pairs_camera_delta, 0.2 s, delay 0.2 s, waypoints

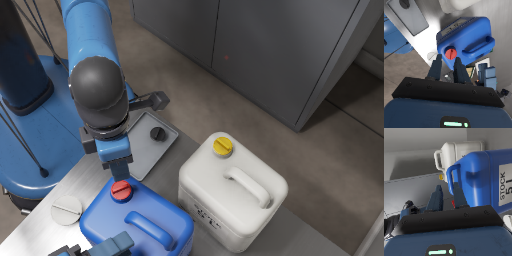R -116 198 856, 76 -36 54, -22 64 73, 27. L -127 64 892, 1 56 83, 28 79 -54, 30. Camera 1135, 3 -41 -91

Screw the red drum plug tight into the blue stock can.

R: position x=-19 y=+8 z=-15 rotation rx=-0.1 ry=+0.1 rz=-0.2 | L: position x=+1 y=-14 z=-5 rotation rx=-3.7 ry=+0.7 rz=-0.4
